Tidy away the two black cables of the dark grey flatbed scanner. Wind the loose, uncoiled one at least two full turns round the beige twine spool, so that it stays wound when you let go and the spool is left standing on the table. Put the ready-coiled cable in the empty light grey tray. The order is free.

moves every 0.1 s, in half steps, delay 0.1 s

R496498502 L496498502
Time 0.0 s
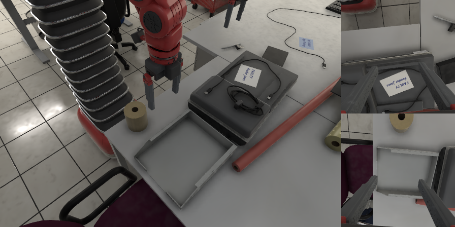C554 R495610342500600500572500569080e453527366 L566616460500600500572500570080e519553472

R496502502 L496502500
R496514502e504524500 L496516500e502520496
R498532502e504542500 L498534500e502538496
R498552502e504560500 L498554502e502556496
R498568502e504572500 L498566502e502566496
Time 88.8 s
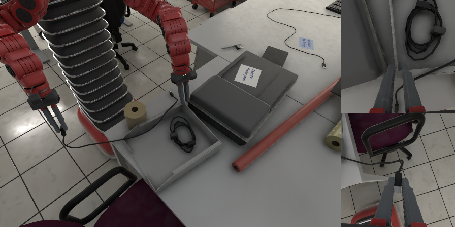C554 R404657344521591465408506462014e348598396 L517665386517595474418499443013e491603452

hold
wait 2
L504510500
L506522496
L508532495
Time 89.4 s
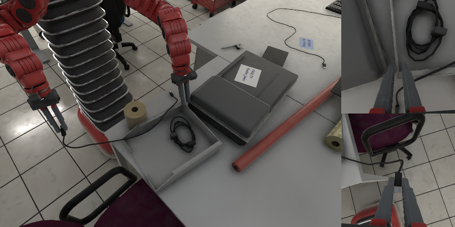C554 R404657344521591465408506462014e348598396 L517666386517595474418499443013e491603451

L508536493
L510536495
L510532495
hold
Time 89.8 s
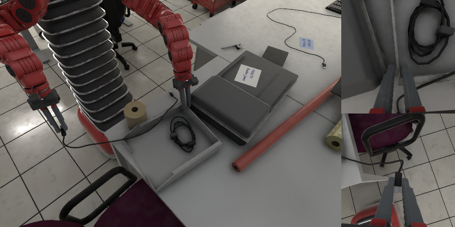C554 R404657344521591465408506462014e348598396 L519672385517595475418499443013e490606449

hold
L502502502
L500500502500498498487
hold
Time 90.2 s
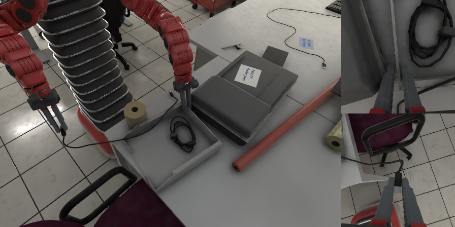C554 R404657344521591465408506462014e348598396 L519674384517595474418500443013e489607448

hold
L500498502500500500500
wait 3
R502496500
R506494496e510512493 L502498498500498500500
R513492489498500500500e519518487 L504498494500496500500
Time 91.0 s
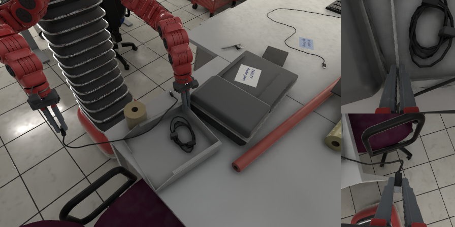C554 R404657344521591465408506462014e348598396 L519674384518595475418500443003e489607448

R517490481e525524482 L509498491500494500500
R522488475498500502500e532522476 L511498487500492500500
R524488471498500502500e534518472 L513498485500492500500
R526486472 L513496485500490500500
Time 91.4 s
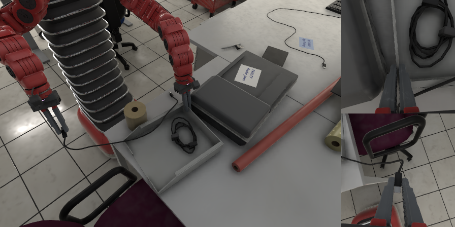C554 R406656341521591465408506462014e352601393 L521674382518595475420500440003e488606445

R526484470 L513496485500490500500
R524484471 L513496487500490500500
R522484471496502502500 L513498485500490500500
R524484473 L513498483500490500500
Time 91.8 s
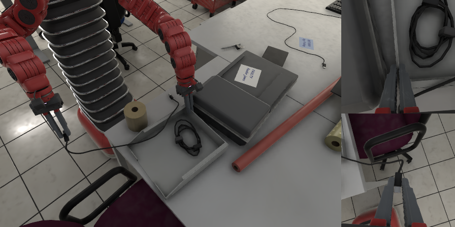C554 R410654336520591464408506462014e357601388 L523674380519595476423500436003e487605440

R524484473 L513498485500490500500
R522484475498502500500 L513498489500490498500
R519486479 L511498489500492498500
R517488483 L509498491500492498500
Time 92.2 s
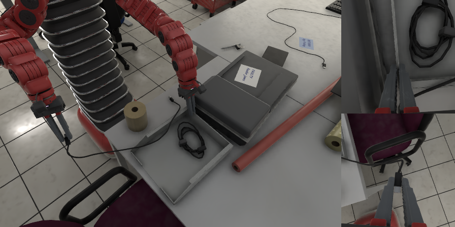C554 R414652332519591463407505463014e360600384 L525674377520595478427500432003e486603435

R511490489498502500500 L506498494500494500510
L504498498
R504494498
R502496500
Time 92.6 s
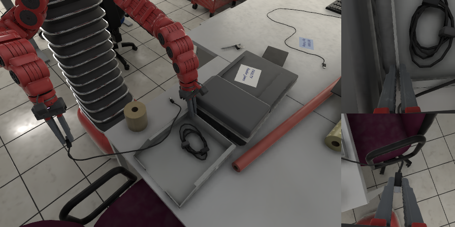C554 R415651330519591462407504464014e362600382 L526674376521595478429500430013e485602433

hold
L500490502
L500484504
L498468506
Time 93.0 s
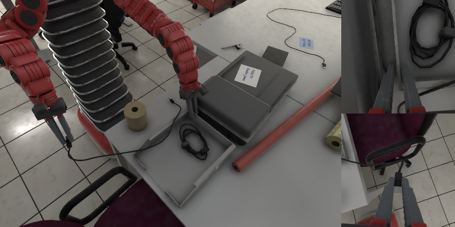C554 R415651329519590462407504464014e362600382 L526673376521595478429500430013e485602433

L491456509
L481448515
L471446522
L456448531502502502500
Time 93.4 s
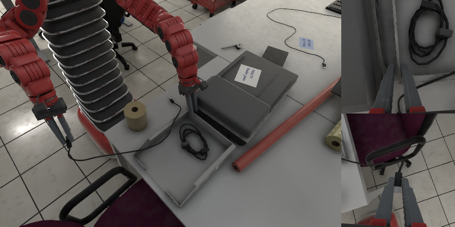C554 R416651329519590462407504464014e362600382 L524666378522595478429500430013e487600437

L446454539504502504500
L437468550507504508500
L433476552507504508500
L436486556509506511500
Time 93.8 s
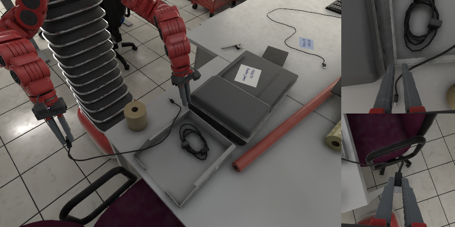C554 R415651329519590462407504464014e362600382 L515660384520596480428501431013e489599445

L443494553507506508500
L457498543505504508500
L468498530504504506500
L481498519
